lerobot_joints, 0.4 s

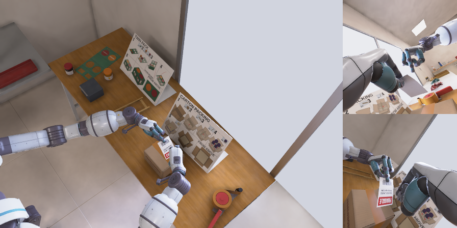R joints 89 54 -53 77 118 -45 -51, 904 -310 257, 34 40 -85, 54 66 52, 0, tips 30 55 100, 26 59 154, 8 54 93. L joints 79 3 -33 56 -55 48 93, 920 -200 236, 24 -87 -42, -12 40 -91, 0, tips 22 -48 152, 25 -63 155, 9 -56 79. Torso joints 434. Base. Camera 369 -836 1828, 37 39 -84, 78 -63 5
{"right_j1.pos": 89.2, "right_j2.pos": 53.6, "right_j3.pos": -52.7, "right_j4.pos": 77.1, "right_j5.pos": 117.5, "right_j6.pos": -45.2, "right_j7.pos": -50.9, "right_grip.pos": 0, "right_thumb_x.pos": 29.9, "right_thumb_y.pos": 54.8, "right_thumb_z.pos": 99.7, "right_index_x.pos": 26.0, "right_index_y.pos": 59.4, "right_index_z.pos": 153.5, "right_middle_x.pos": 8.0, "right_middle_y.pos": 54.4, "right_middle_z.pos": 93.4, "left_j1.pos": 79.1, "left_j2.pos": 3.2, "left_j3.pos": -33.1, "left_j4.pos": 55.5, "left_j5.pos": -54.7, "left_j6.pos": 48.2, "left_j7.pos": 92.9, "left_grip.pos": 0, "left_thumb_x.pos": 21.9, "left_thumb_y.pos": -48.5, "left_thumb_z.pos": 152.3, "left_index_x.pos": 25.2, "left_index_y.pos": -63.2, "left_index_z.pos": 154.7, "left_middle_x.pos": 8.8, "left_middle_y.pos": -56.1, "left_middle_z.pos": 78.8, "t1.pos": 433.9, "forward.pos": 0.0, "left.pos": 0.0, "turn_left.pos": 0.0}

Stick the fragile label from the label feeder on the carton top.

{"right_j1.pos": 89.1, "right_j2.pos": 53.5, "right_j3.pos": -52.6, "right_j4.pos": 76.9, "right_j5.pos": 117.7, "right_j6.pos": -45.3, "right_j7.pos": -51.2, "right_grip.pos": 0, "right_thumb_x.pos": 30.0, "right_thumb_y.pos": 55.0, "right_thumb_z.pos": 99.7, "right_index_x.pos": 26.0, "right_index_y.pos": 58.9, "right_index_z.pos": 153.7, "right_middle_x.pos": 8.0, "right_middle_y.pos": 54.4, "right_middle_z.pos": 93.3, "left_j1.pos": 79.3, "left_j2.pos": 3.2, "left_j3.pos": -33.6, "left_j4.pos": 55.5, "left_j5.pos": -55.2, "left_j6.pos": 47.6, "left_j7.pos": 93.3, "left_grip.pos": 0, "left_thumb_x.pos": 26.6, "left_thumb_y.pos": -60.5, "left_thumb_z.pos": 148.2, "left_index_x.pos": 27.6, "left_index_y.pos": -50.7, "left_index_z.pos": 150.2, "left_middle_x.pos": 8.8, "left_middle_y.pos": -56.2, "left_middle_z.pos": 78.8, "t1.pos": 433.8, "forward.pos": 0.0, "left.pos": -0.1, "turn_left.pos": 0.0}
